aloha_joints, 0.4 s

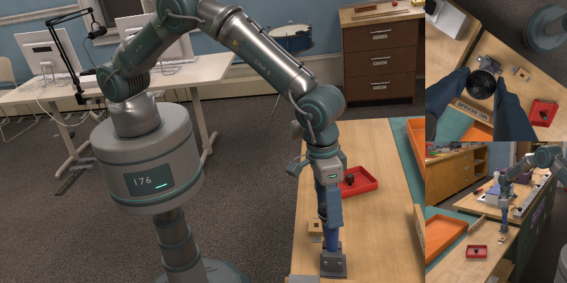R joints -40 54 75 -1 51 -45, 550 427 161, 0 -1 -100, -100 9 -1, 50. Torso joints 302. Camera 1228 185 751, -88 3 -47, 14 97 -19
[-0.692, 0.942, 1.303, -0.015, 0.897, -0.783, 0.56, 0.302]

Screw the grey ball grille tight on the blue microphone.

[-0.698, 0.995, 1.195, 0.000, 0.949, 0.184, 0.45, 0.302]
